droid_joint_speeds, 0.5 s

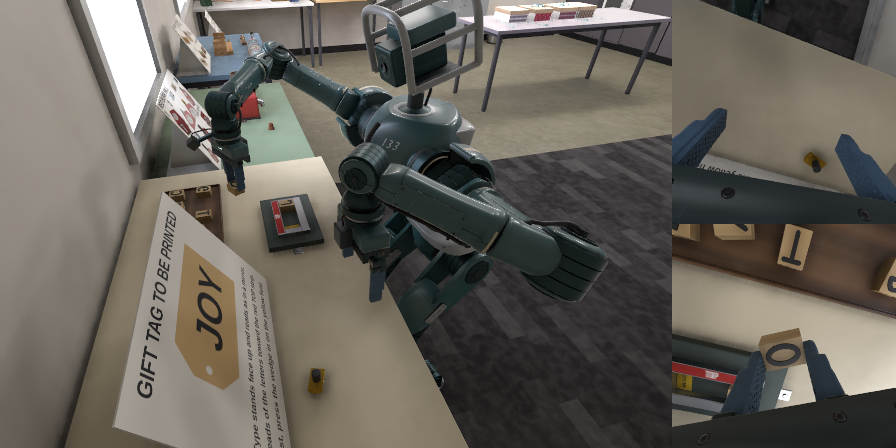R joints 124 33 -115 96 -63 83 33, 466 -145 940, 1 0 -100, 38 -93 1, 39. L joints 150 76 -121 124 -64 105 -133, 312 328 981, 0 0 -100, 0 100 0, 110. Torso joints 253. Base. Camera 524 775 1463, -28 -75 -60, -93 36 -1

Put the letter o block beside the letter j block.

[-0.04, -0.08, 0.32, 0.46, -0.01, 0.01, -0.97, 0.72, 0.00, 0.00, 0.00, 0.00, 0.00, 0.00, 0.00, 0.00, 0.001, 0.000, 0.000, 0.000]
